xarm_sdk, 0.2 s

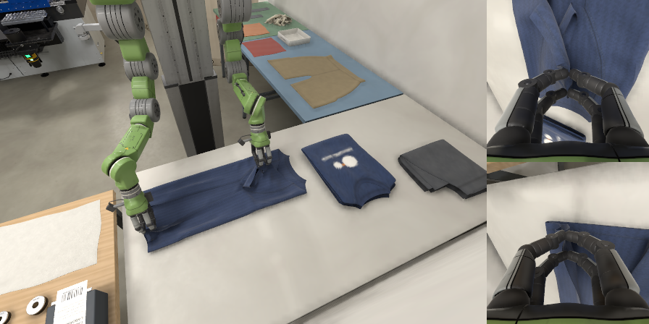R 581 -328 53, 43 0 -90, -90 -1 -43, 0, tips 19 -8 145, 18 3 143, -18 4 143, -18 -5 144. L 476 168 79, 41 0 -91, -91 -1 -41, 0, tips 18 8 144, 18 -7 144, -18 -8 145, -18 7 144. Base. Camera 999 -112 817, -59 22 -78, 36 93 -1
right.set_servo_cartesian([581.3, -328.1, 53.2, -154.5, -0.1, -89.6])
right.set_gripper_position(0)
right.move_thumb(18.6, -8.1, 145.4)
right.move_index(18.4, 2.8, 142.6)
right.move_middle(-18.4, 3.9, 143.1)
right.move_ring(-18.4, -5.3, 144.1)
left.set_servo_cartesian([475.9, 167.8, 79.0, -155.9, 0.0, -89.6])
left.set_gripper_position(0)
left.move_thumb(18.2, 8.3, 144.3)
left.move_index(18.4, -6.7, 143.6)
left.move_middle(-18.4, -8.3, 144.9)
left.move_ring(-18.4, 6.9, 143.9)
base.move(0.0, 0.0, 0.0)

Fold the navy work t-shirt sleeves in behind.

right.set_servo_cartesian([577.9, -328.5, 46.2, -151.4, 0.0, -89.6])
right.move_thumb(18.5, 17.6, 129.5)
right.move_index(18.4, -27.0, 122.4)
right.move_middle(-18.4, -27.0, 121.2)
right.move_ring(-18.4, 27.2, 121.2)
left.set_servo_cartesian([466.4, 167.6, 66.7, -152.9, 0.0, -89.6])
left.move_thumb(18.2, -14.8, 130.3)
left.move_index(18.4, 24.9, 122.8)
left.move_middle(-18.4, 26.8, 121.5)
left.move_ring(-18.4, -25.4, 122.1)
base.move(-0.1, 0.0, 0.0)
